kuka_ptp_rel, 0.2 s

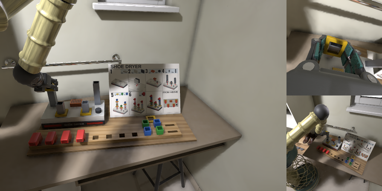R joints 120 4 37 124 -162 -49 136, 669 115 198, 68 37 -63, 48 -88 0, 54. Torso joints 715. Camera 72 -561 633, 83 24 -51, 32 -95 6

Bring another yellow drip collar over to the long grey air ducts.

PTP_REL {A1 -3.62, A2 1.28, A3 0.73, A4 -0.62, A5 -1.28, A6 -2.14, A7 -1.95}
GRIP(47.3)
SET_torso({t1 -1.3})
